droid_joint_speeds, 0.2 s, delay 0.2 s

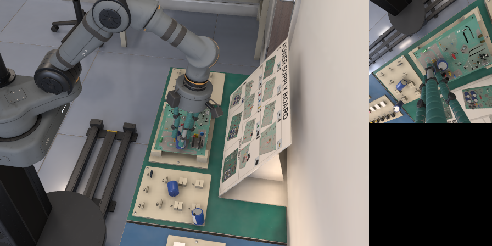R joints -41 40 34 91 -29 77 153, 528 76 871, -17 -11 -98, -19 98 -8, 29. Torso joints 670. Base. Camera 656 -700 1775, -10 67 -73, 99 15 0

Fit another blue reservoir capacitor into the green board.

[0.00, 0.01, 0.01, 0.01, 0.01, -0.02, 0.01, 0.81, 0.000, 0.000, 0.000, 0.00]
